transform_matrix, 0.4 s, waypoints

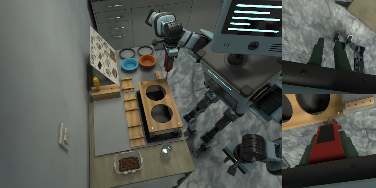R 336 -228 1158, -1 1 -100, -35 -94 -1, 42. L 411 335 1052, 0 0 -100, 0 -100 0, 22. Base. Camera 834 319 1858, -29 -51 -81, -86 52 -2
right matrix: 0.937 -0.350 -0.006 0.336 -0.350 -0.937 0.013 -0.228 -0.010 -0.010 -1.000 1.158; gripper: 0.042
left matrix: 1.000 0.004 0.001 0.411 0.004 -1.000 -0.003 0.335 0.001 0.003 -1.000 1.052; gripper: 0.022
base: 0.000 0.000 0.000

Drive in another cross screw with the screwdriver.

right matrix: 0.933 -0.360 -0.010 0.323 -0.359 -0.933 0.007 -0.263 -0.012 -0.003 -1.000 1.126; gripper: 0.032
left matrix: 1.000 0.004 0.001 0.411 0.004 -1.000 -0.002 0.335 0.001 0.002 -1.000 1.052
